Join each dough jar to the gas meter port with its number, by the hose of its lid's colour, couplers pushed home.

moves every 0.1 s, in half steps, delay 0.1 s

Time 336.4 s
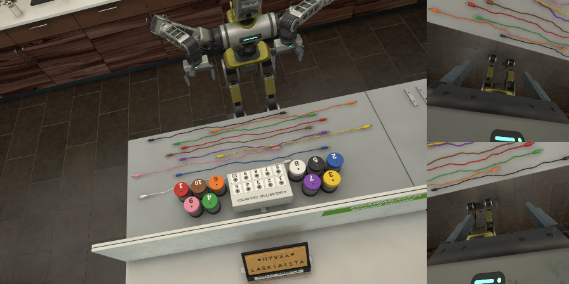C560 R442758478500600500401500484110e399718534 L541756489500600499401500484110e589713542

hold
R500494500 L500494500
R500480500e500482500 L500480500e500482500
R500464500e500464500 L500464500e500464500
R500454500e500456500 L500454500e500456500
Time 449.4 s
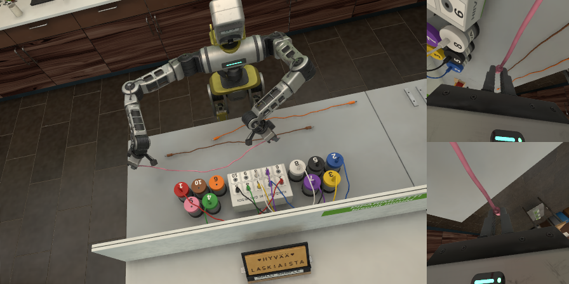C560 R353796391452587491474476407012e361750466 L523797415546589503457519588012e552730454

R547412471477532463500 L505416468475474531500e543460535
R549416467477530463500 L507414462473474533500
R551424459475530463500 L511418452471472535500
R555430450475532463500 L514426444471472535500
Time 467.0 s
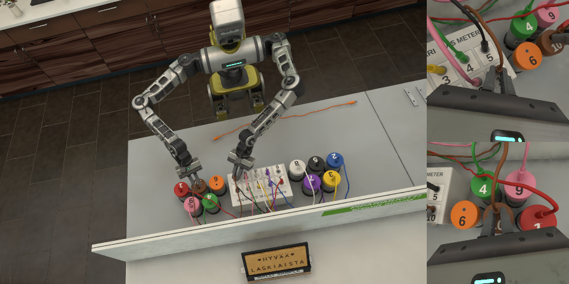C560 R430811365525579444409500459018e371760452 L473811373466579448416500555015e543748448

R498498506 L502496504
R494486512 L510484510
R491462526502498504500 L517462522502500498500
R497440550506490514500 L535444543506504492500
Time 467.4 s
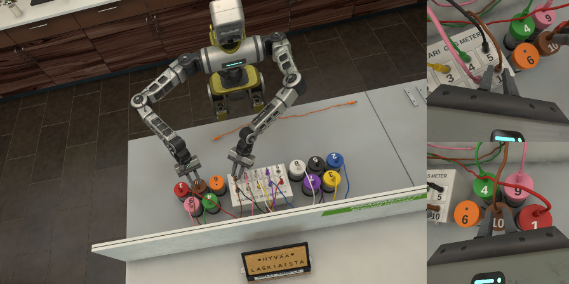C560 R429807367525579443409500459021e370759453 L474807374467578448416501555021e545745448

R504434566509482524500e488462514 L552442561510508484500e553440525
R510444566511478528500e496462506 L570446572515512476500e555436532
R512458560513476530500e504468498 L580452580519514471500
R516472562515474534500 L584462578521514471500
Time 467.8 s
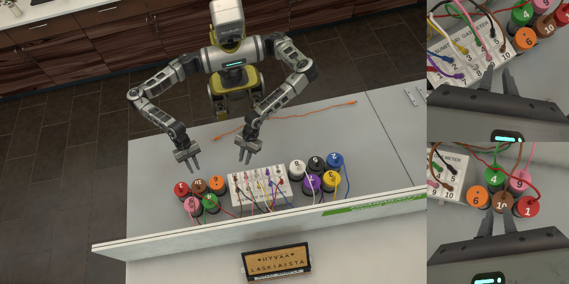C560 R430794380518585451416487447021e367752456 L487794388475586456421507560021e555733453

R520480569515470540500 L584472572521514473500
R524490569517468542500 L582482562517512474500e543470531
R524502565517470542500 L579490554515510476500e537474529
R526512563517470542500 L577498546515510478500e537486527
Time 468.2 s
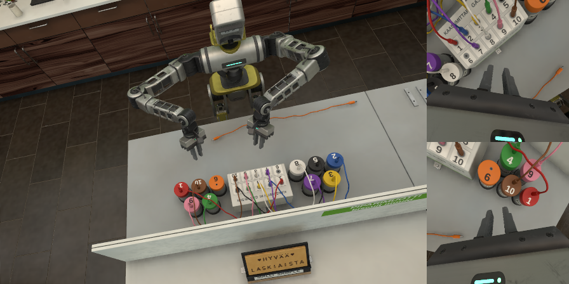C560 R434790395500593463437472428021e371746453 L504788403489595469429514569021e566726461

R526518561517468542500 L575504542515510480500e535494527
R526522559517468540500 L573508538512508482500e533496527
R525522555515470538500 L571510538510508484500e535498527
R519518543513478530500 L581512540512508482500e539500531
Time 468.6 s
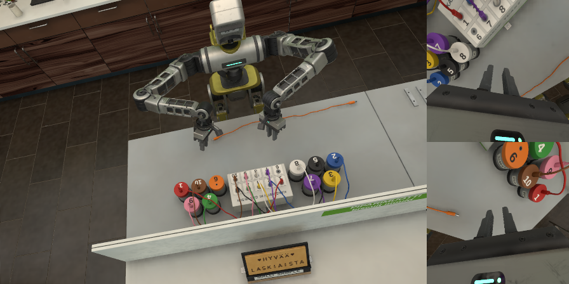C560 R440794408478593472466466412021e381741445 L520789412500598479436516575021e574724468

R513512526509486520500 L597518543513510478500e543504535
R508508514506492510500 L607520547515510476500e547508541
R504504506502496504500 L613520551515510476500e547508545
R502502504500498502500 L615520553517512474500
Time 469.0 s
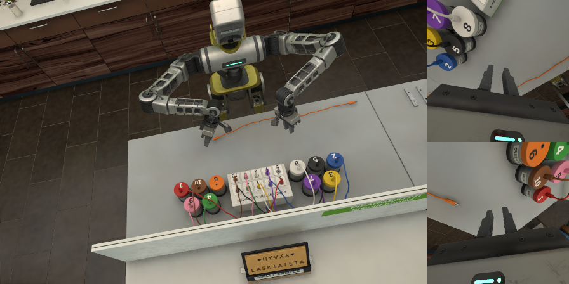C560 R442796413468591474480467408021e389740441 L542793422515598488444518581021e584724476

R502502504500498502500 L615520551517512474500
R502504504502498502500 L615520551517512474500e549534549
R502502502502498502500 L615520551515512474500
R502502502502498504500 L617520551515512474500
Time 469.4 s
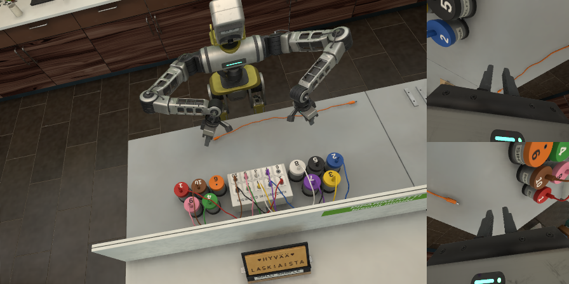C560 R442797414467591474482467407021e389740440 L567797434532595498455517588021e595729487

R502502504 L617518551515512474500e540542561
R502502504500498502500 L615518551517512474500e536546561
R504502506502496504500e508490498 L613518549517510474500e532550561
R508508516504490512500e526478493 L605516545515510476500
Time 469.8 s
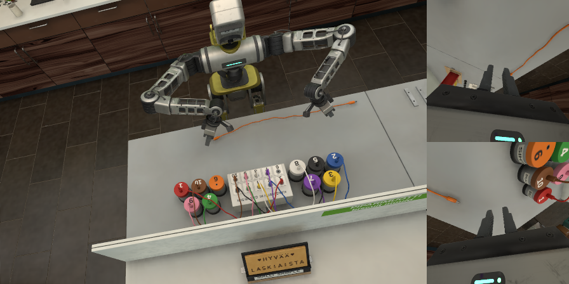C560 R443797415466590474484467407021e391740440 L592801446549587505466514593021e603738500

R513516528507484522500e548470485 L593516541511510478500
R521526545513478532500e575466480 L579516538510508482500e517544550
R525536555515472538500e599468477 L567520538510508482500e511546548
R524544561515468540500e613478479 L563528544510508482500e505540550
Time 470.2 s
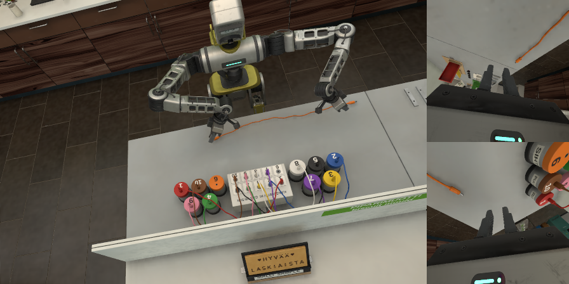C560 R446802423452584475503473404021e401734437 L611805455561579509474509596021e608748513

R520552563515468540500e621498483 L557534550508508482500e505534554
R516568568517470540500e621532483 L548548561508508482500
R514580568515472536500e614562487 L538560569510508484500
R508584562511478528500 L522568573510508486500
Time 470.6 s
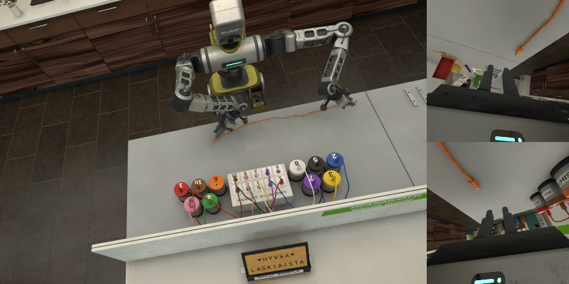C560 R450815437435569470532490406021e427734433 L622814467571569510481505598021e608756525

R501578554509484520500 L508570572508506486500e499510534
R497554534506492512500 L500558560504504490500e500500516
R498530516502496504500 L497544542504502494500e502498506
R500512506 L497524522e502500500
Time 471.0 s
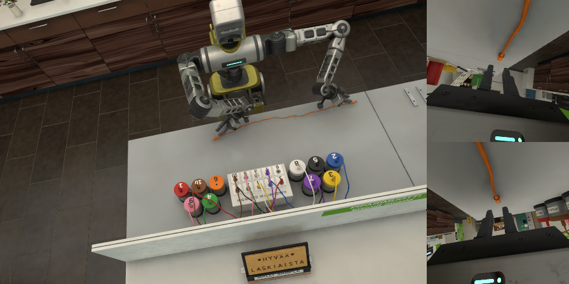C560 R450829447429561466543500410021e444749433 L624828481577562511485501599021e608759533

R500502502502500500500 Le502500498
hold
hold
R492506492 L514506494
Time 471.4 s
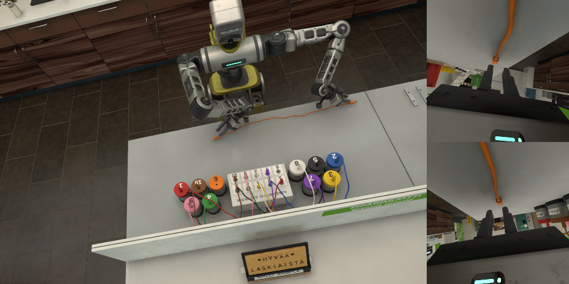C560 R450829447429561466543500410021e444750433 L624829483578562511486500599021e608758532

R484514484 L528514493
R481522481 L530522493500502500500
R482528486500502500500 L524528497
R488526492 L516524498
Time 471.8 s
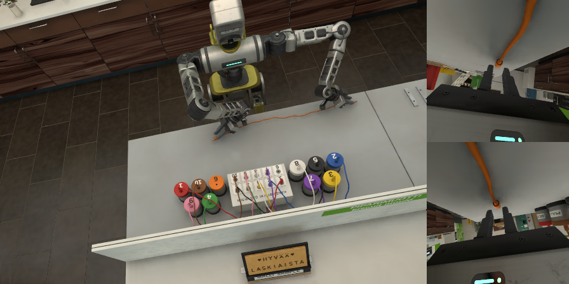C560 R447833444429561466543500410021e442751432 L629833481578562511486500599021e608759531

R492518496 L510518500
R496510498
hold
L500502500
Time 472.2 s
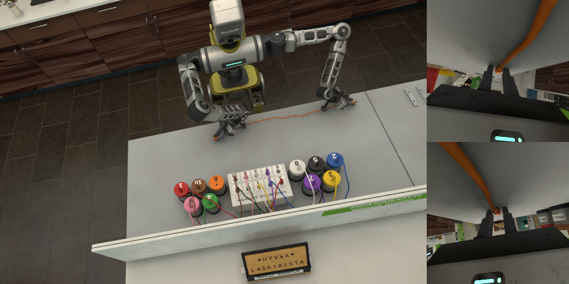C560 R446836443428561467542500409021e441754432 L631836481578562511486500599021e608759530

hold
R500500500500500498479 L500502500500500500479
hold
hold
hold
